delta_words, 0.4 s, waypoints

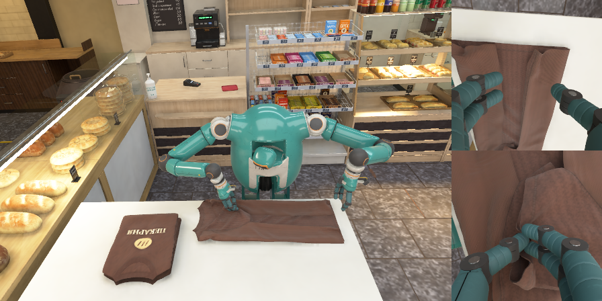R -13 1026 1087, 37 93 -7, -32 6 -95, 0, tips 0 -6 146, 12 3 147, -12 3 148. L 453 915 978, -14 99 0, -3 -1 -100, 55, tips 0 37 145, 12 -35 147, -12 -35 147. Base. Camera 1910, -3 54 84, 100 5 0

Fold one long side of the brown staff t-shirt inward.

R right 1 down 10 away 5 tipnear 1 cw 2t500529481i500478487m500475485 L right 0 open 1t500500500i500500500m500500500 B500500500
